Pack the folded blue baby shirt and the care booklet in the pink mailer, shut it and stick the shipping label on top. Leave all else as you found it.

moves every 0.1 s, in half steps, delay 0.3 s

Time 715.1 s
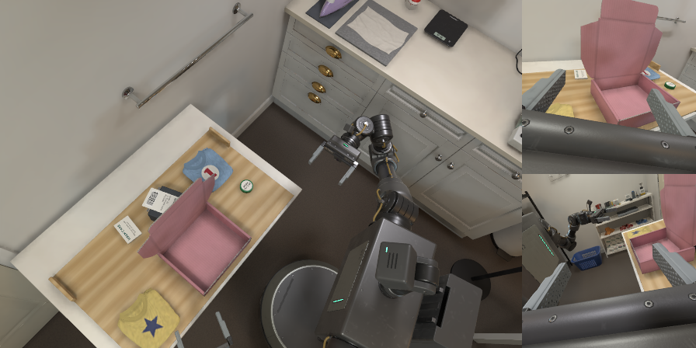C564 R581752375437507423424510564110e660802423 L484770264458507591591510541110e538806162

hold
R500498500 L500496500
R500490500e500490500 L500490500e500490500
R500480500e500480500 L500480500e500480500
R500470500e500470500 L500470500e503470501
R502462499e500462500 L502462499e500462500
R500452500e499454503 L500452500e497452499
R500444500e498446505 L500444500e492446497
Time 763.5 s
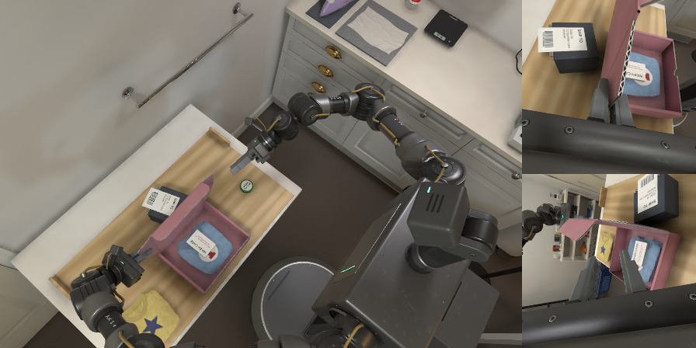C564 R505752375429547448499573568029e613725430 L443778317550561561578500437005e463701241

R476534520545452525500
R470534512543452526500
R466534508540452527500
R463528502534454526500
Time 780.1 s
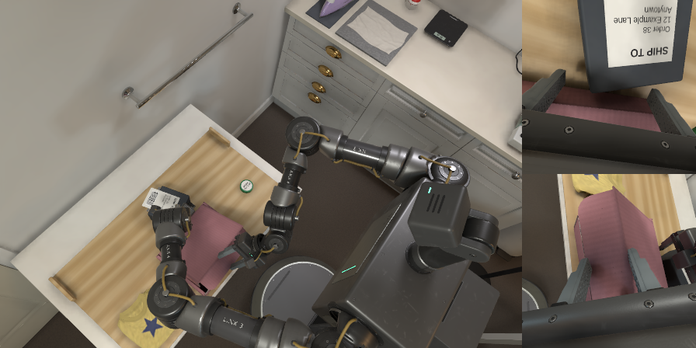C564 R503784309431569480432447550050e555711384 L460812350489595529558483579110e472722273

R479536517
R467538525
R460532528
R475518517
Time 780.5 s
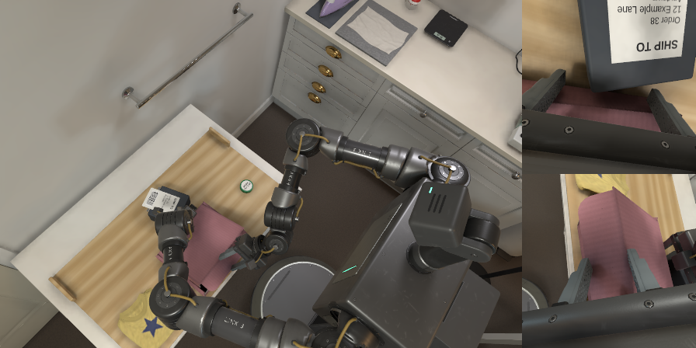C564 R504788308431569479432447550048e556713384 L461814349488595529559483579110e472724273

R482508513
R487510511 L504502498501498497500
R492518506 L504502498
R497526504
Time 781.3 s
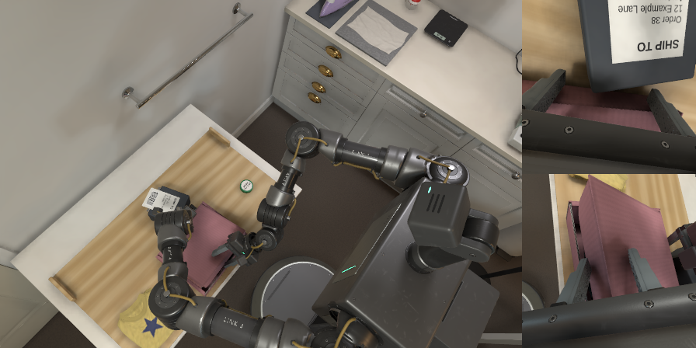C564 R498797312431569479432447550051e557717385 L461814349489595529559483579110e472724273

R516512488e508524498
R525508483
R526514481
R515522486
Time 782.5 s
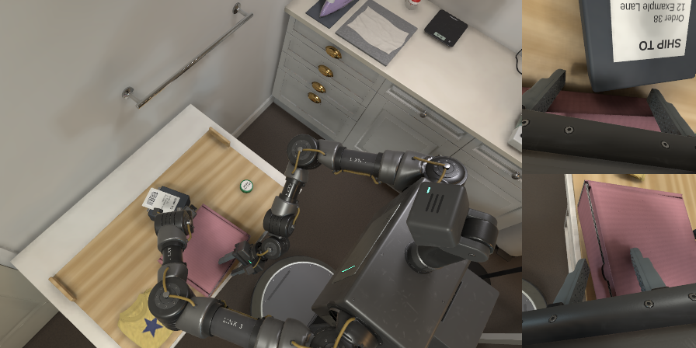C564 R504809308431569480432447550057e562731382 L462814349489595529558483579110e472724272

hold
R504492498 L497486504
R507478497 L492470506
R512456492 L490442507
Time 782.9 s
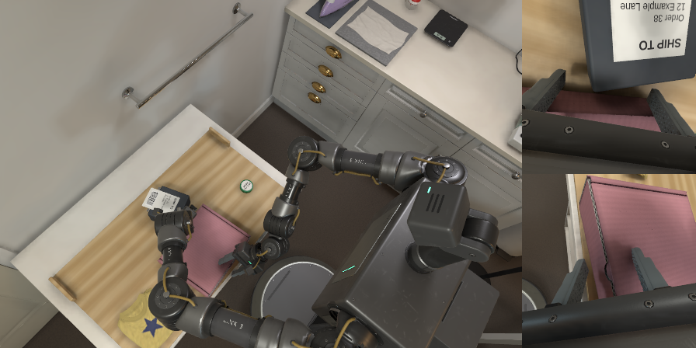C564 R504810307431569480432447550059e562733382 L462815349489595529558483579110e472724272

R517438490500502500464 L492424506502500499460
R520424486495500503500 L494416505508496498460
R522420490489500505500 L493422503515492495460
R533422509475498503500 L481428493531488485460
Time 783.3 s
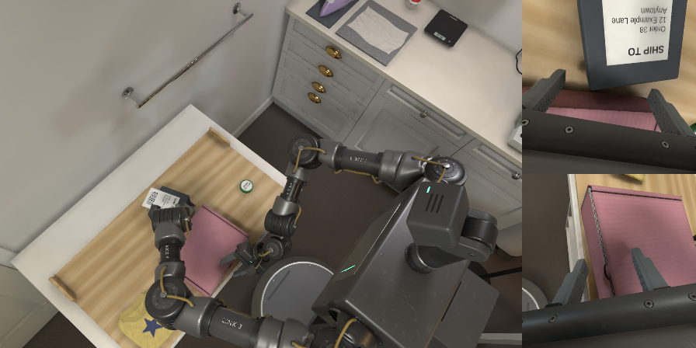C564 R506805306431569479432447550059e562731383 L460807350489595529559482579110e471721273

R548428530464498499500 L469428482542484473463
R563442556462500490500 L457428461546480462500
R571456570464504480500 L454426451545482454500e491496376
R576462579467506474500 L463434447537486453500
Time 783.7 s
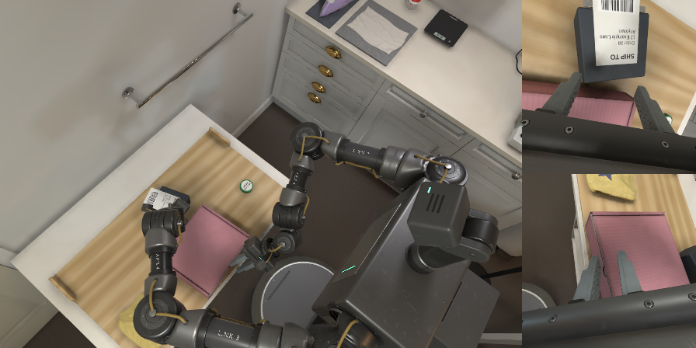C564 R512789306430565471432452556023e563727390 L458791350493590542552467579070e467715264

R575462582472510469500 L475444452531488458500
R570458575475512467500 L489464468520492468500
R559456567479514470500e552420562 L495478480512496479500
R542464546483512479500e537434540 L501490493506498490500
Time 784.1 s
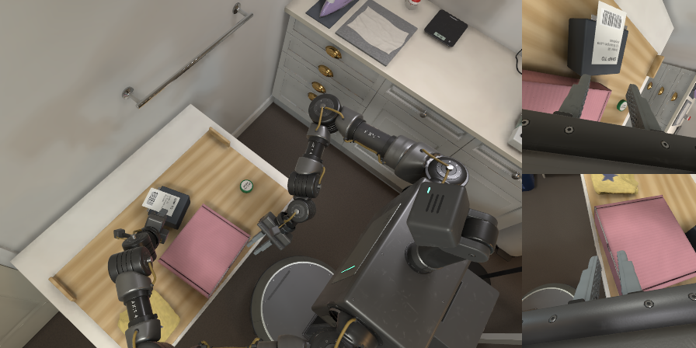C564 R525780320438566458430476567023e577719411 L450777340511574566528434570049e465714240

R525476528489508486500e522454523
R512490512
R503496505
hold
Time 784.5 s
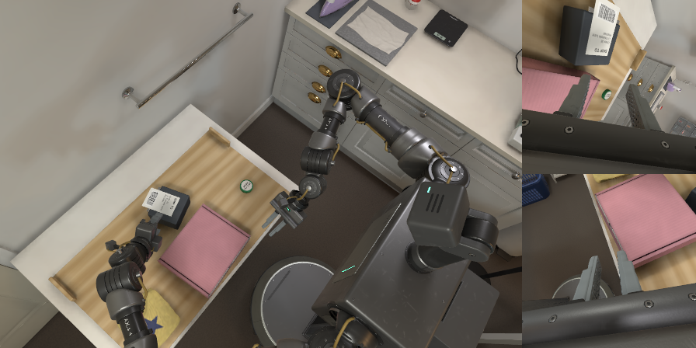C564 R536772332445570454433497575023e588705424 L449773337518567572517426565049e466715232

hold
hold
B504500500
B517500500
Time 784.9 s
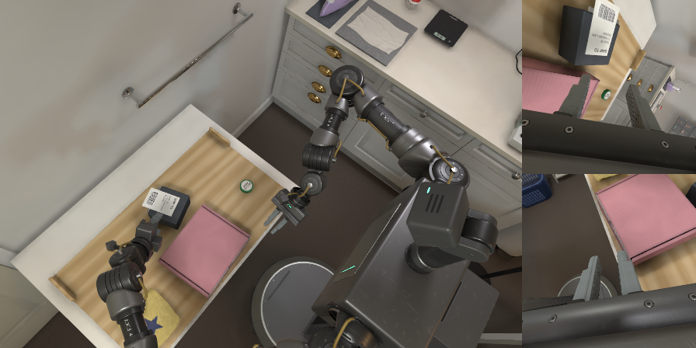C564 R537771333447571453434500575023e589702425 L449773337518567572517426565049e466715232

B533500500
B543500500
B545500499
R495504504499500498500 B536500499
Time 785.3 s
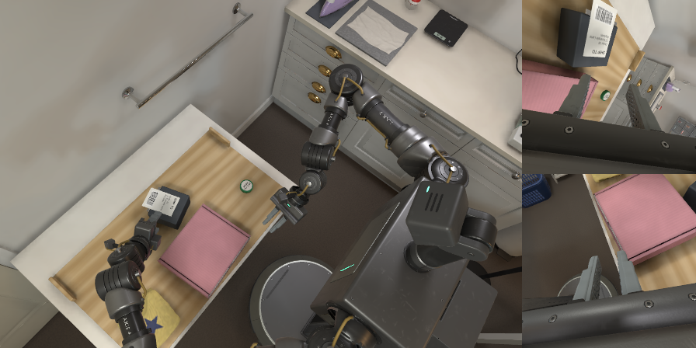C564 R535770334446570454434499575023e587702426 L447772339517567572517425564049e464715234

B520500500
R513494489
hold
hold
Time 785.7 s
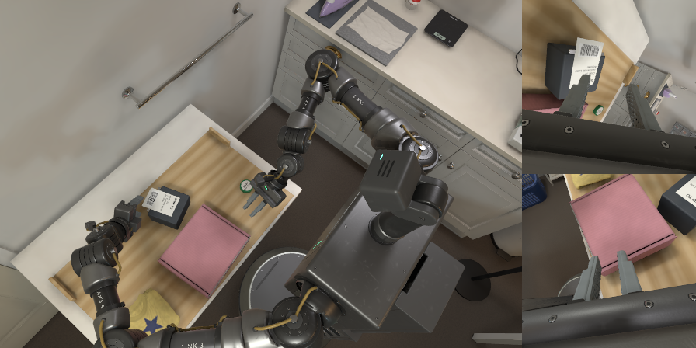C564 R519772348447571453434501575023e574702437 L431775352519567572516426565049e450715245

hold
hold
hold
hold
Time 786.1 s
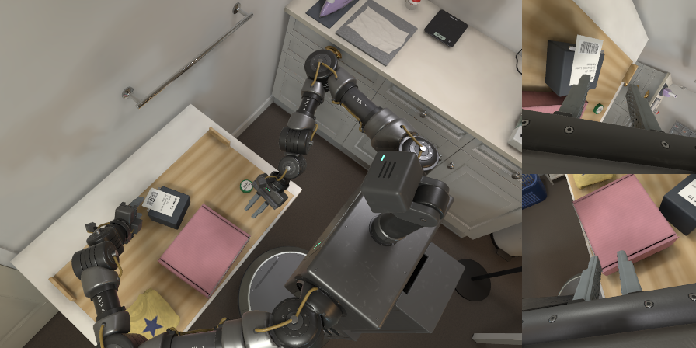C564 R522770344447571454434499575023e572702438 L434772349518567572517425564049e450715244

hold
hold
hold
L496518502
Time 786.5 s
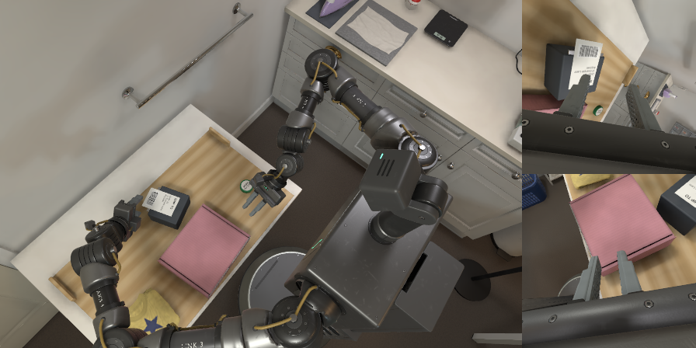C564 R519772347447571453434501575023e573702438 L431774352518567572516426565049e449715246

L482548509499502498500
L469582510
L464594508499498498500
L477584511
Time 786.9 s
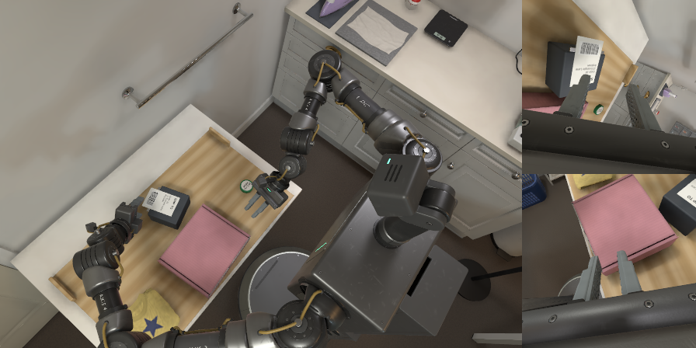C564 R521771346447571453434500575023e573702438 L432775350518567572517426565049e450716246

L492560520501498502500
L502530517
hold
hold
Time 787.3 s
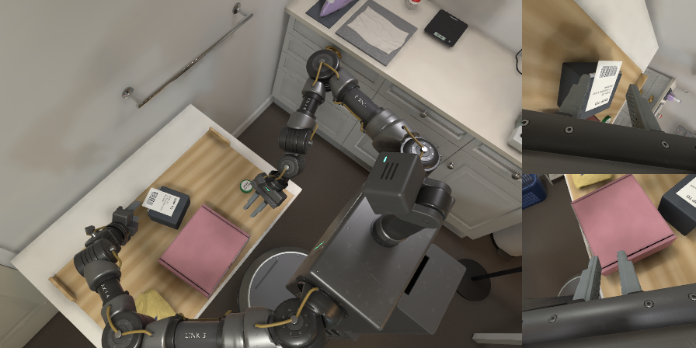C564 R520771346447571453434500575023e573702438 L427792353519567572516426565049e451723255

L499498498
hold
hold
hold
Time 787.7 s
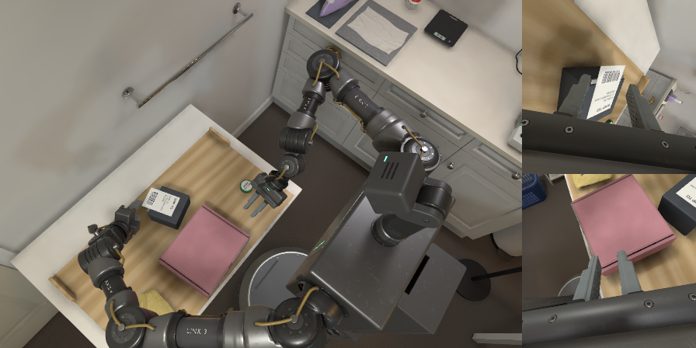C564 R520771346447571453434500575023e573702438 L427795354518567572516426565049e452725258

L501498502
hold
hold
L500500500
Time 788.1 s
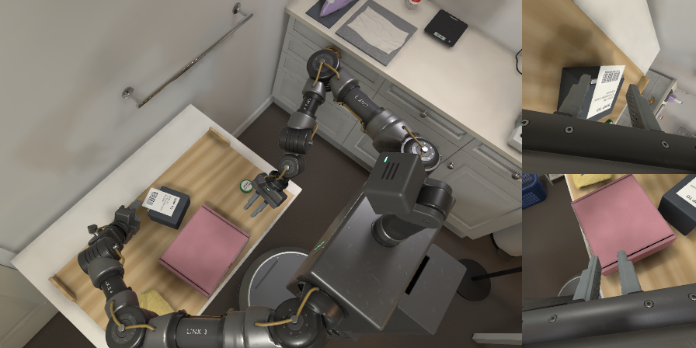C564 R520771346447571453434500575023e573702438 L427794354518567572516426565049e452725258

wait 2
L502506508
L503514516
L508524525
L508528531
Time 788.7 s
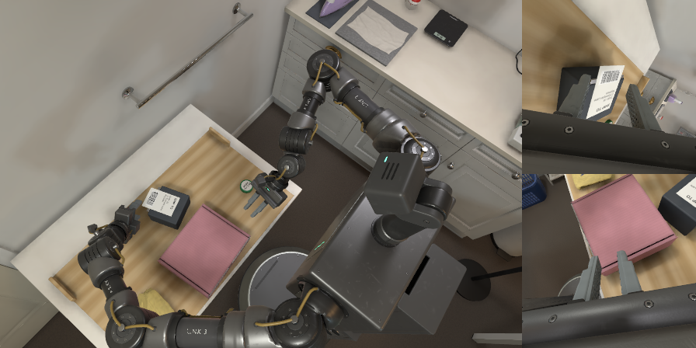C564 R520771346447571453434500575023e573702438 L427794354518567572516426565049e452725258

L508530534
L507528532
L507522523
L505516515
